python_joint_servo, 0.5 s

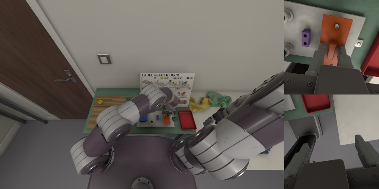R joints 54 -6 32 120 0 34 -54, 216 -407 1110, 0 0 -100, 0 -100 0, 94. L joints -52 52 26 65 0 36 52, 355 -190 925, 0 0 -100, 0 -100 0, 29. Torso joints 828. Base. Head 0 55. Camera 14 -3 1694, 57 0 -82, 0 -100 0
right.servo_j([0.948, -0.109, 0.554, 2.093, -0.003, 0.598, -0.947])
right.gripper.move(0.094)
left.servo_j([-0.909, 0.910, 0.461, 1.137, -0.001, 0.626, 0.908])
left.gripper.move(0.029)
torso.move(0.828)
base.move(0.000, 0.000, 0.000)
head.move(0.000, 0.961)

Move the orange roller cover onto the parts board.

left.servo_j([-0.908, 0.914, 0.458, 1.133, -0.001, 0.631, 0.907])
left.gripper.move(0.000)
head.move(0.002, 0.960)
